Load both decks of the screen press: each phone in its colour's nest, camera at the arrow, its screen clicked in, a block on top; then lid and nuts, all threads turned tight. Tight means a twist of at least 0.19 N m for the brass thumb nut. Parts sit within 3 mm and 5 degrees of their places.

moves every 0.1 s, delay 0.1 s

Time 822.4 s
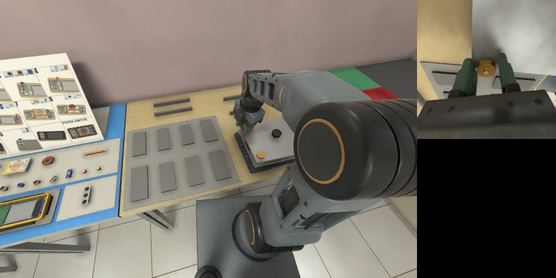C554 R534618351500600501561501421034e539534274 E496554

R500500500499443500500
R500500500500442501500
R500500500500443501500
R500500500500443500500
R500500501500443500500
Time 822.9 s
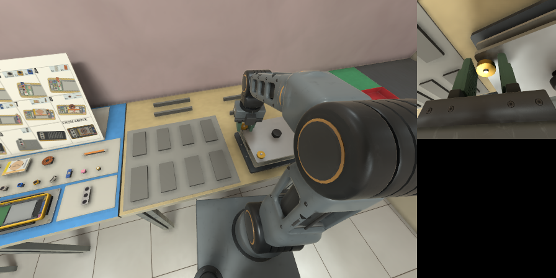C554 R534618351500600500599500511034e539534274 E496554

R500500500500442500500
R500500500500443500500
R500500500500442500500
R500500500500442500500
R500500500500442500500
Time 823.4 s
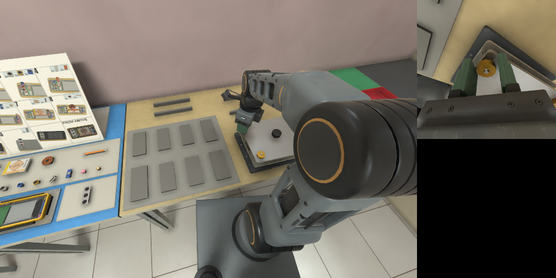C554 R534618351500600501542499591034e539534274 E496554

R500500500500442500500
R500500500500443500500
R500500500500443500500
R500500500500443500500
R500499500499443500500
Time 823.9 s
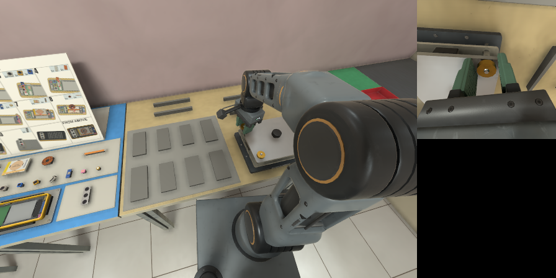C554 R534618351500600501444499583034e539534274 E496554

R500499500499444500500
R500500500500453501500
R500501500500464501500
R500500500500480500500
hold
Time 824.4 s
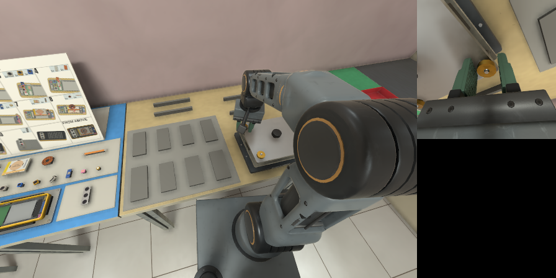C554 R534618351500600500401500515034e539534274 E496554

hold
hold
R501500500500500500466
hold
R500500500
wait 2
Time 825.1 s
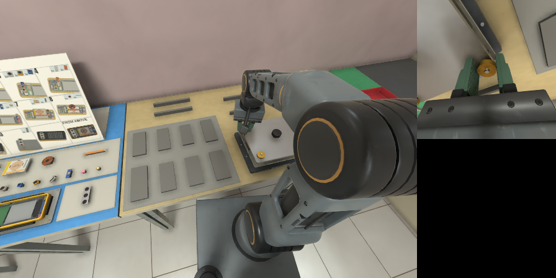C554 R534618351500600500401500513027e539534274 E496554

hold
R500500500500507500500
R500500500500519500500
R500500500500533500500
R500500500500545500500
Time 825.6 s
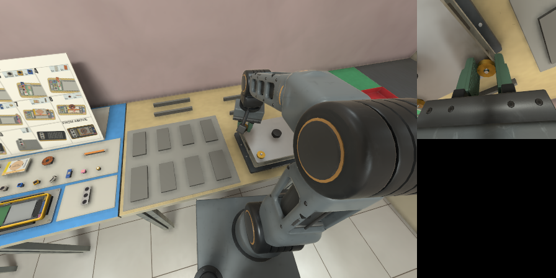C554 R534618351500600500403500524026e539534274 E496554

R500500500500553500500
R500500500500556500500
R500500500500557499500
R500500500500556499500
R500500500500557499500
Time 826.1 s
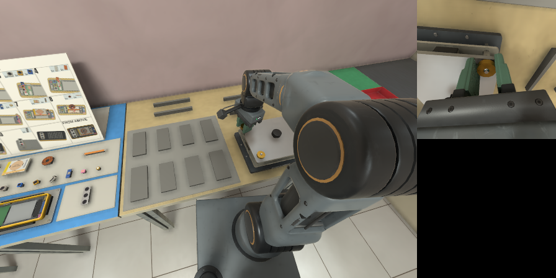C554 R534618351500600500459500591026e539534274 E496554

R500500500500557500500
R500500500500557500500
R500500500500557499500
R500500500500556499500
R500500500500556500500
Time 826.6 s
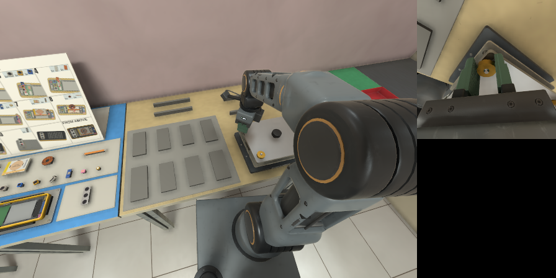C554 R534618351500600501556500583026e539534274 E496554

R500500500500556500500
R500500500500557500500
R500500500500557500500
R500500500500556499500
R500500500500557499500
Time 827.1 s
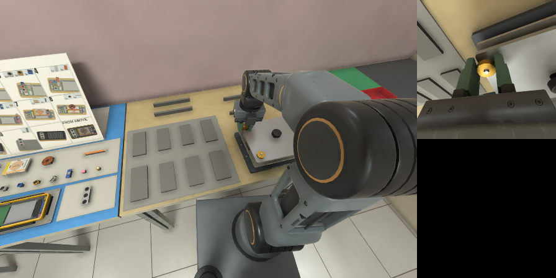C554 R534618351500600501600500497026e539534274 E496554

R500500500500557499500
R500500500500557499500
R500500500500556499500
R500500500499556499500
R500500500499556499500
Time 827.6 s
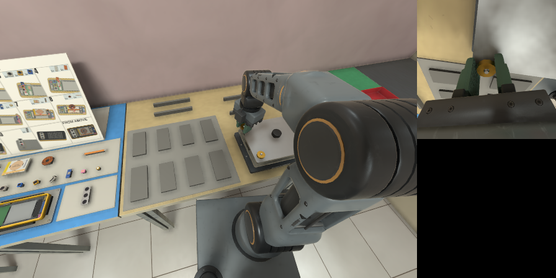C554 R534618351500600501550501413026e539534274 E496554

R500500500499551500500
R500500500499542500500
R500500500499532500500
R500500500499527500500
R500500500499524500500
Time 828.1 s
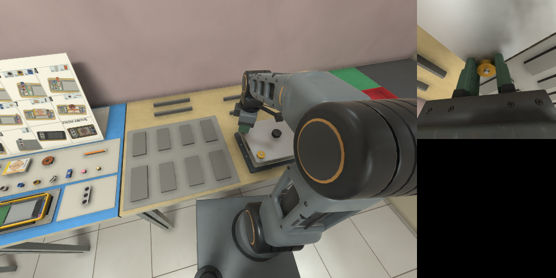C554 R534618351500600501471501404026e539534274 E496554

R500500500499523500500
R500500500499523500500
R500500500499523500500
R500500500499523500500
R500500500499524500500
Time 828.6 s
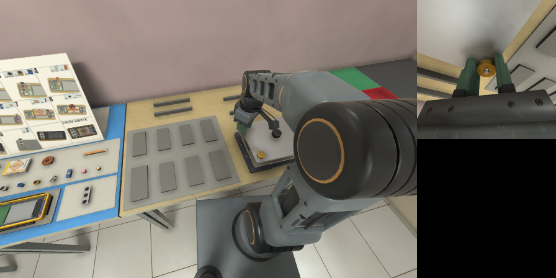C554 R534618351500600501434501425026e539534274 E496554

R500500500500524500500
R500500500500524500500
R500500500500521500500
R500500500500514500500
R500500500500510500500
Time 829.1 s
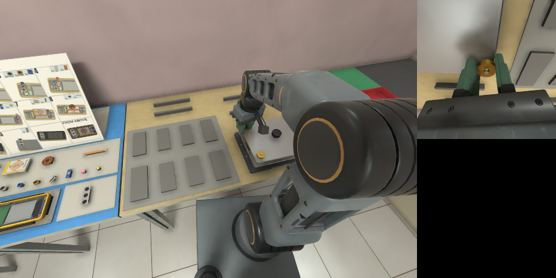C554 R534618351500600501410500457026e539534274 E496554

R500500500500508500500
R500500500500508500500
R500500500500508500500
R500500500500507500500
hold
